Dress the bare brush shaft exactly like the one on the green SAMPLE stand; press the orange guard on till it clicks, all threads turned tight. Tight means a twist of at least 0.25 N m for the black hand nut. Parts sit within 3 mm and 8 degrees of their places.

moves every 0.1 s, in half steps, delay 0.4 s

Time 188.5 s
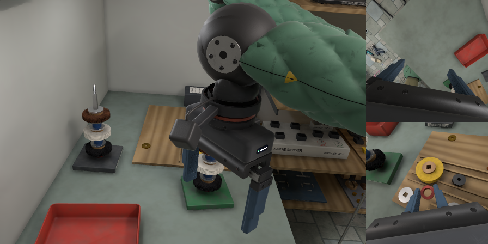C528 R545674543440571463448500585032e536523526 L518577338500600500439500579110e633539286

R449412488501494502500
R433416485501494502500
R418424484500492500500
R411430482500492500500
R409434481500492500500
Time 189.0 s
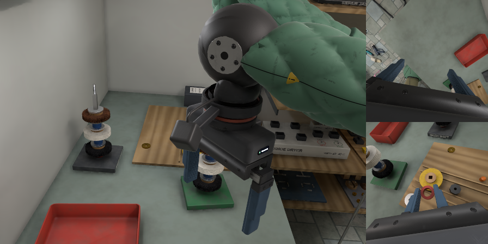C528 R538657541441571462445500584032e537508511 L518577337500600500439500579110e633539286

R408434479499492503500
R411436480499492503500
R411436480501490502500
R411434480500490500500
R411434480500490500500
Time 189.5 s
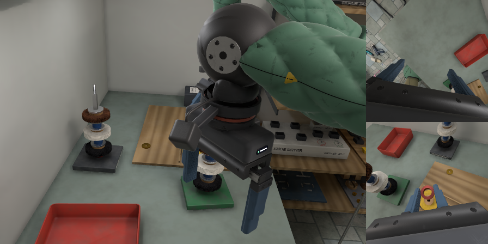C528 R515639536444571457439500580032e542495491 L518577337500600500439500579110e633539286

R411434480500492500500e505490458
R411436480501492502500
R411436480501492502500
R411436480501490502500
R413434479500490500500e493510479
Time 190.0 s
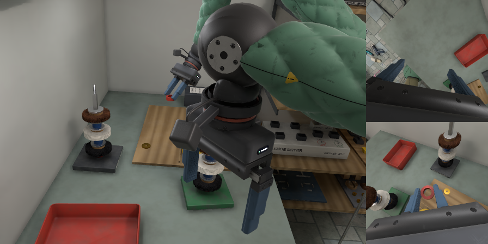C528 R491624531448571453433500574032e546489479 L518577337500600500439500579110e633539286

R409434481498492501500
R409436481499492503500
R409442481501492502500
R404450478501494502500e475532494
R401462477501494502500e467540503
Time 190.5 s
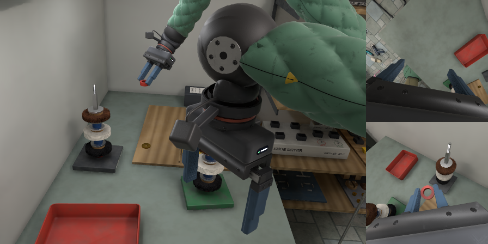C528 R467608526452571448427500568032e547487472 L518577337500600500439500579110e633539286

R402476479499494503500e460550507
R411492482e456558509
R429514484500498500500e455562511
R447526488
R472532493501500502500
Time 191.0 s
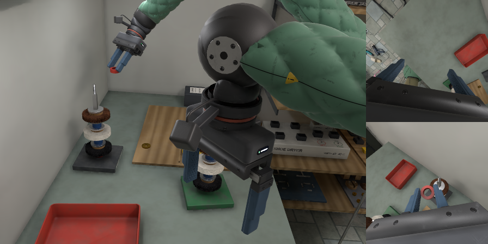C528 R442597520456571445422500563032e542493471 L518577337500600500439500579110e633539286

R490528497
R502520499
R504512499
R504508499
R503504501
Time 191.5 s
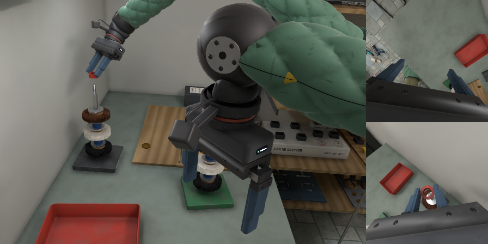C528 R429604518456571445422500562032e536502473 L518577337500600500439500579110e634539285

R503500501
hold
hold
hold
hold
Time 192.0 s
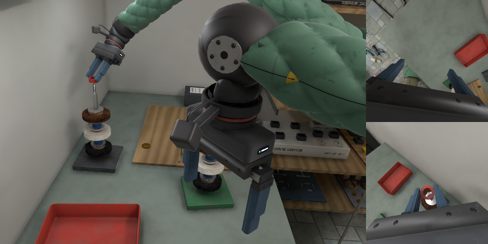C528 R429607518456571445422500562032e535504473 L518577337500600500439500579110e634539285

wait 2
R506496500
hold
R504494499
hold
R504496499
R504504499
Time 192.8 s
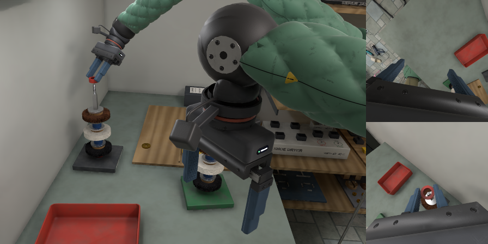C528 R429607518456571445422500562032e535504473 L518577337500600500439500579110e634539285

R504512499
R502518499e482530510
R503520501
R504524501
R506530498
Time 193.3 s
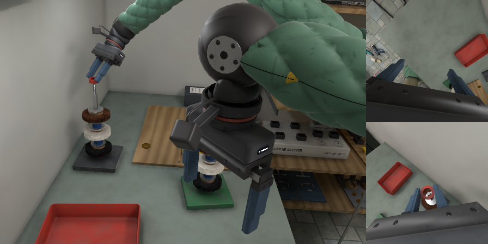C528 R429608518456571445422500562032e535504473 L518577337500600500439500579110e634539285

R504532499
R502530499
R504528501
R504530501e480534511
R504536499
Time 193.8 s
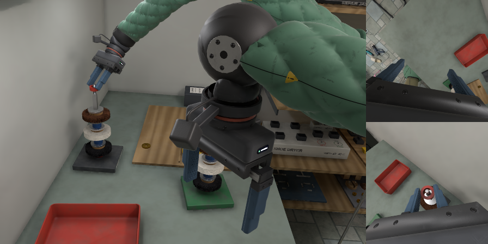C528 R429617517456571445422500562032e532508475 L518577337500600500439500579110e634539285

R504544499
R504544501
R503538501
R504526499
R504514499
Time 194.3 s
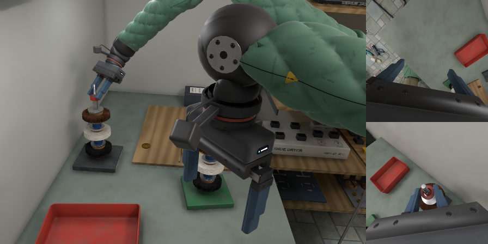C528 R429627517456571445422500562032e529513476 L518577337500600500439500579110e634538285

R504504499
hold
hold
hold
hold
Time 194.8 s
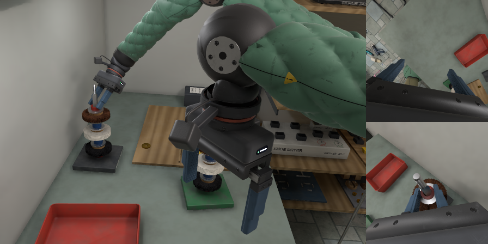C528 R429634518456571445422500562032e527517477 L518577337500600500439500579110e634539285

hold
R504496501500500500514
hold
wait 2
R508486506
R519472517e500500513
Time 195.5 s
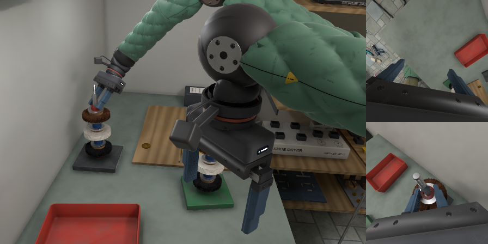C528 R429634518456571445422500562032e527518477 L518577337500600500439500579110e633539285

R530454532
R542440543
R562440544500494500522
R587458538500486500500e513478519
R604486526500480500500e511484520
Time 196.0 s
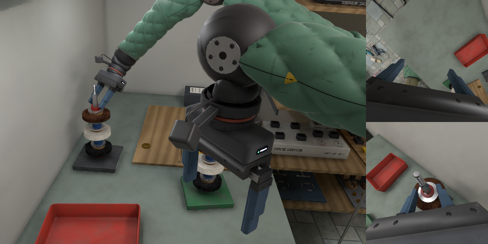C528 R431631520456571445422500562046e529514479 L518577337500600500439500579110e634539285

R611510510500476500500e506492517
R611528498500472500500e498504511
R614536493500468500500e492512509
R612540489499466498500e490518508
R614542488499464498500e488522508
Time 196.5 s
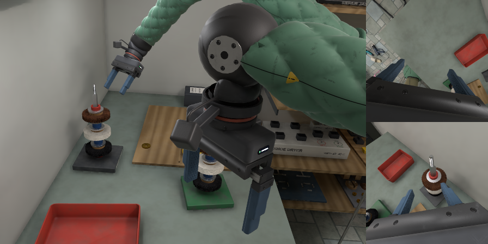C528 R450622529461571441416500555068e535504483 L518577337500600500439500579110e634539285

R612540489499464498500e486524507
R615540490500462500500e485526505
R613540491500460500500e484526503
R615542490500460500500e484528501
R615544490499460498500e482528498
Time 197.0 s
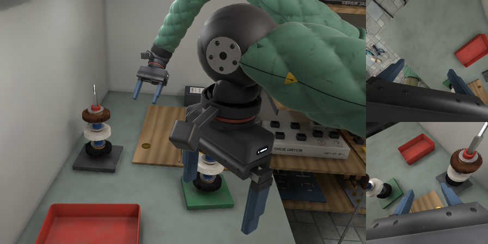C528 R475631527477571433405500532068e535504485 L518577337500600500439500579110e633539286

R617544489501460497500e482532496
R613542491501462497500e482532496
R613540491500462500500
R615542490500464500500
R613542491500466500500
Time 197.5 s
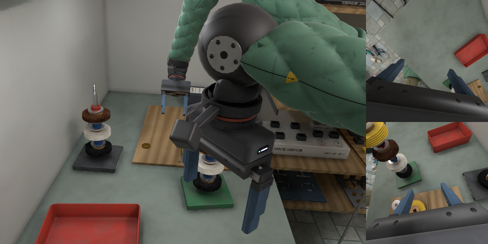C528 R507643525502570429400500496068e533508486 L518577337500600500439500579110e633539286

R609544492500468500500e482536496
R599548493502470499500e481538500
R587552493501474497500e479544505
R568554496501480497500
R552554497500484500500
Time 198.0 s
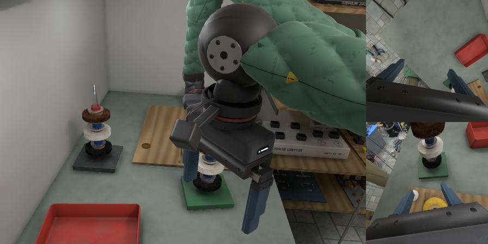C528 R535654522524571433406499466068e530514486 L518577337500600500439500579110e633539286

R531548498500490500500
R519538500500494500500
R510528499
R506518500
hold
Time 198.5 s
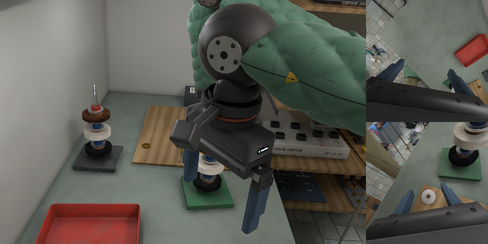C528 R552667521536570439414500450068e526521489 L518577337500600500439500579110e633539286

hold
hold
hold
hold
R500498500
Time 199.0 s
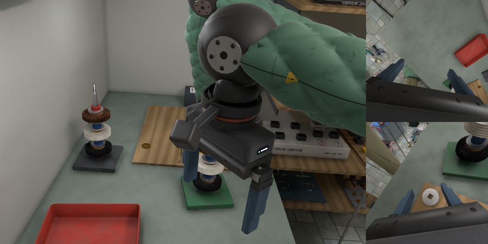C528 R554674521537570439415500447068e524527491 L518577337500600500439500579110e633539285

hold
R503498501
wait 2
R504516501
R504534501e491532516
R504544501e488542519
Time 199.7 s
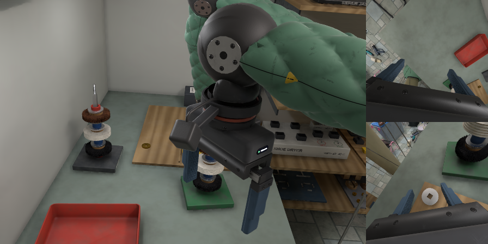C528 R554674521537570439415500447068e524527491 L518577337500600500439500579110e633539286

R503540501e489538517
R503532501503500501500e491532510
R504526499
R504518499
R502510499
